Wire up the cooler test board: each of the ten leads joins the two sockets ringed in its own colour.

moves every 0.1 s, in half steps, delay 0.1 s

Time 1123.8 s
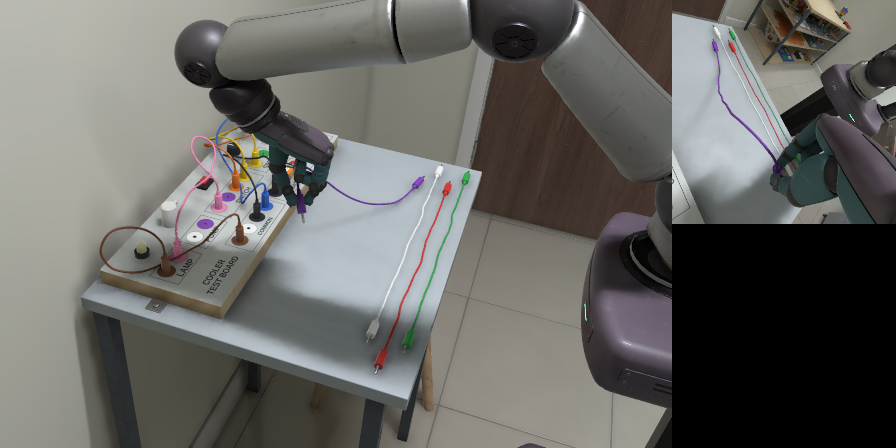C538 R497640446502600494597500525000t515536624i516557625m507545563r490543556l478542551e549560414

R466492566541418522500
R468494568539416524500
R470498568534416527500
R469500570530414531500
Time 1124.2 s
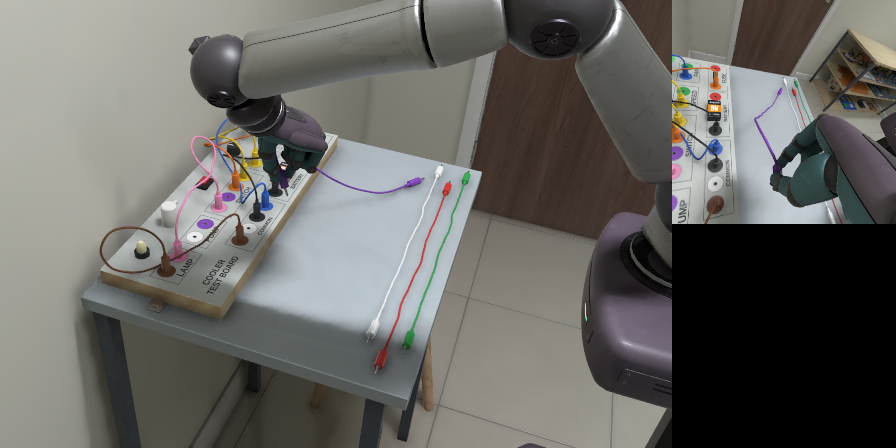C538 R491638458487598515576500564000t515536624i516557625m507545563r490543556l478542551e555555406

R471502571524414532500
R471504573519412533500
R471506573514412530500
R471508573508412529500
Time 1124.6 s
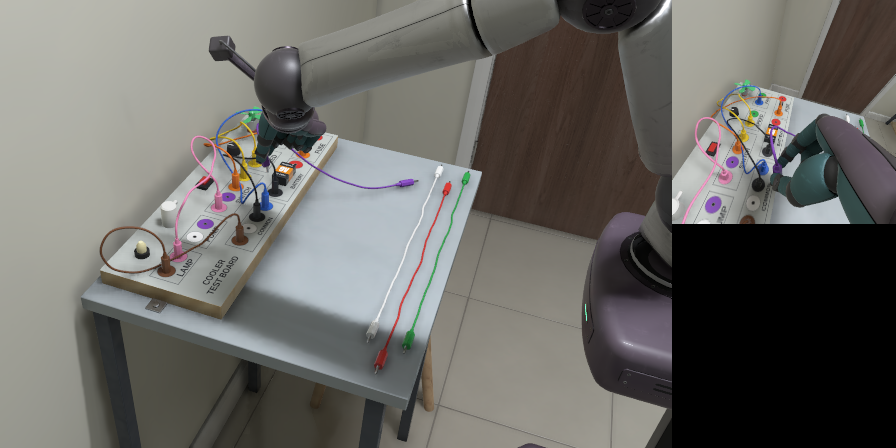C538 R484638470462591516539500592000t515536624i516557625m507545563r490543556l478542551e563547403

R471510571504414525500
R474514569499418518500
R474516563498424514500
R477518559499436508500
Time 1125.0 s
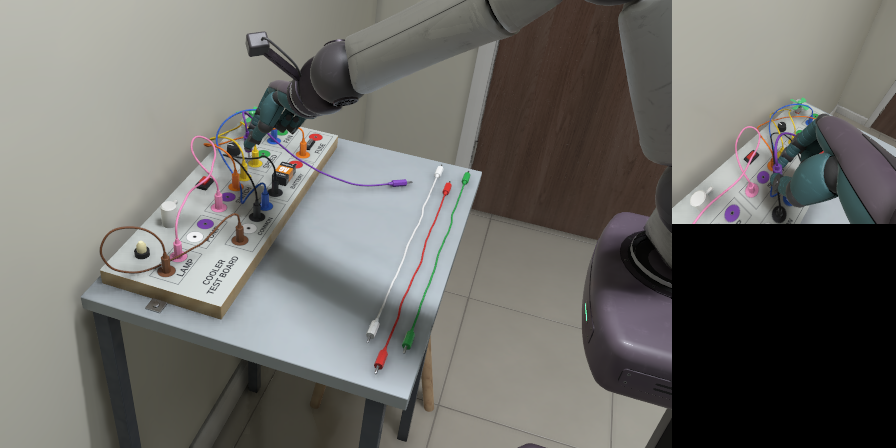C538 R478639480447585496493500600000t515536624i516557625m507545563r490543556l478542551e566543411

R480518554499446506500
R481520548500454502500
R481522544500462502500
R485532536500474502500
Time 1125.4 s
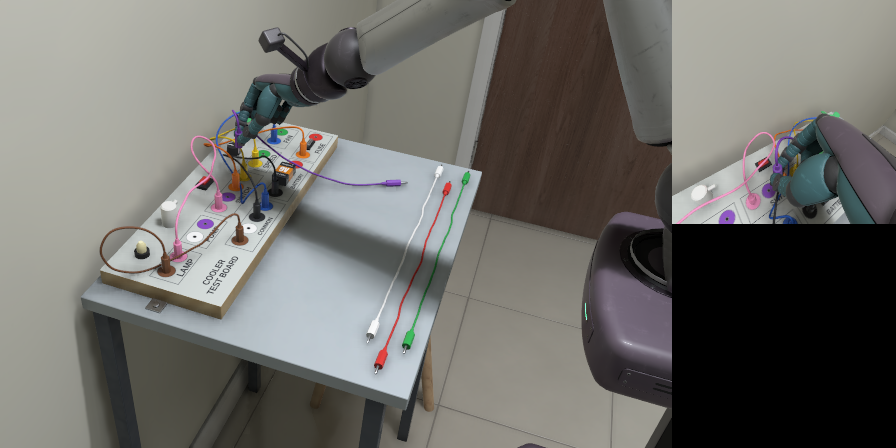C538 R474643488449584480464500593000t515536624i516557625m507545563r490543556l478542551e569543435

R490540527t501513496i502487496
R494534513500494502500t500508497i501492497
Rt500505498i501494498
Rm500500501r500499501l501500501
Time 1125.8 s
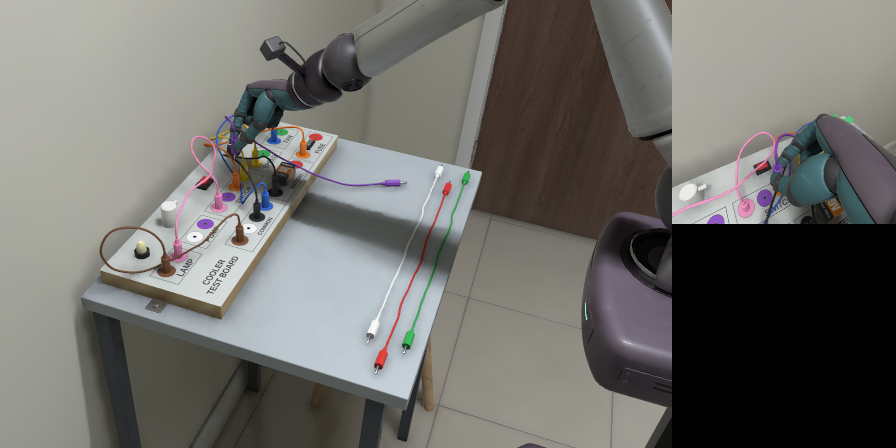C538 R472648492450583476456500590000t515536624i516558626m507545563r490543556l478542551e570547449

Rm500500502
hold
hold
R497498491496500499500
R489498478492500499500
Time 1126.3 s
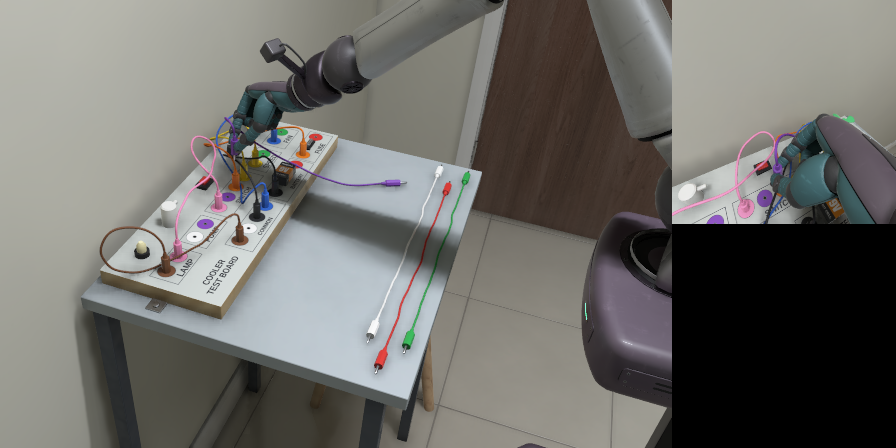C538 R472649492450583476455500590001t515535624i516558626m507545565r490542557l479542552e569548449

R486510474490500499500
R487532476490500497500
R492552485492500497500
R497564493
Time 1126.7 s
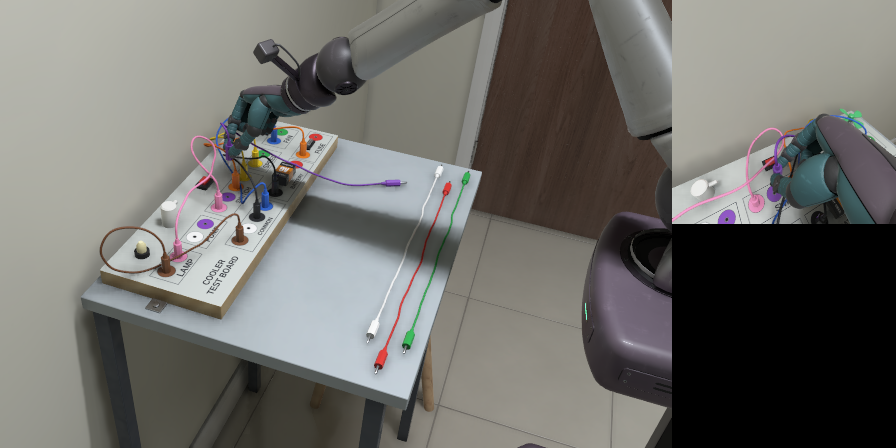C538 R469650488451583472455504589001t515535624i516558626m507545565r490542557l479542552e569549452

R500560498
R502552498
R502534498
R502518500
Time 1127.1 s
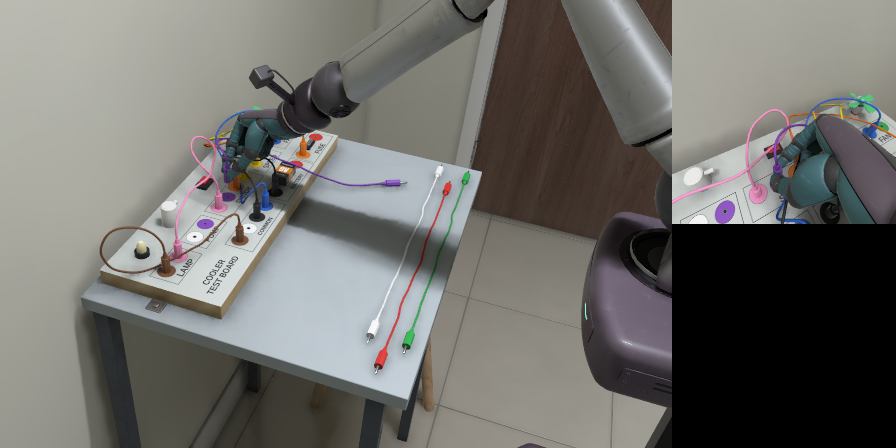C538 R469659487452582470456507589001t515535624i516558626m507545565r490542557l479542552e562554450

hold
hold
hold
hold
